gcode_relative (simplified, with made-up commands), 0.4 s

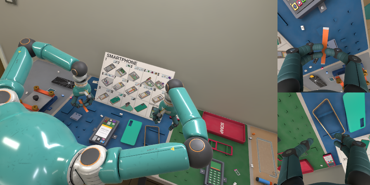R 498 -307 129, 1 2 -100, 10 100 2, 56, tips 0 -37 145, 12 36 147, -12 36 147. L 384 108 96, -1 0 -100, -93 37 0, 3, tips 0 11 129, 12 -9 131, -12 -9 131. Base. Camera -165 -487 881, 68 35 -65, 52 -85 9

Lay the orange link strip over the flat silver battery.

T1 G91 G1 X0.0 Y0.0 Z0.0 A0.0 B0.0 C0.0 S56.1
T2 G91 G1 X-13.9 Y-90.8 Z0.1 A0.1 B-0.4 C-27.6 S0.0
